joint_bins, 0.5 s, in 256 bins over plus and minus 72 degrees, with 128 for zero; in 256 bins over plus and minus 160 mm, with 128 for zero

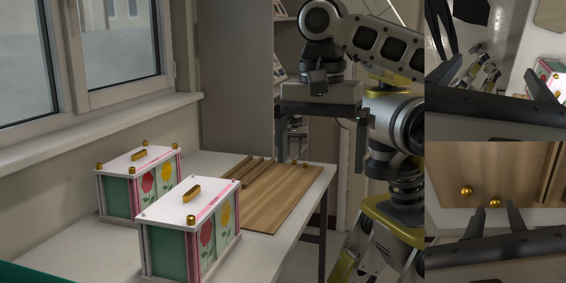R joints 103 130 -112 55 -90 76 -135, -67 -733 64, 0 1 -100, 87 -49 0, 37. L joints 134 59 -102 99 -63 112 -92, 379 300 414, 0 0 -100, 71 -71 0, 110. Torso joints 398. Base. Camera 686 859 626, -23 -93 -28, -97 25 -4

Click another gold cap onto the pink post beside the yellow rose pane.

131 126 125 122 129 127 124 86 128 128 128 128 128 128 128 255 128 128 128 128
